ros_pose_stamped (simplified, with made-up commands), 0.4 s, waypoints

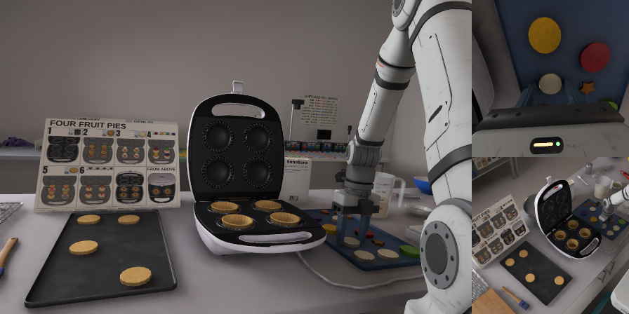R 483 -225 22, 1 1 -100, -8 -100 -1, 56. Base. Camera -102 352 327, 92 -37 -15, -36 -93 7
pose: {position: {x: 0.4834, y: -0.2249, z: 0.0217}, orientation: {x: -0.999, y: 0.039, z: -0.004, w: 0.003}}
gripper: {position: 0.0562}
base: {forward: 0.0000, left: 0.0000, turn_left: 0.000}

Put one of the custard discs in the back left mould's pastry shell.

pose: {position: {x: 0.4837, y: -0.2248, z: 0.0215}, orientation: {x: -0.999, y: 0.039, z: 0.000, w: 0.000}}
gripper: {position: 0.0422}
base: {forward: 0.0002, left: 0.0000, turn_left: 0.000}
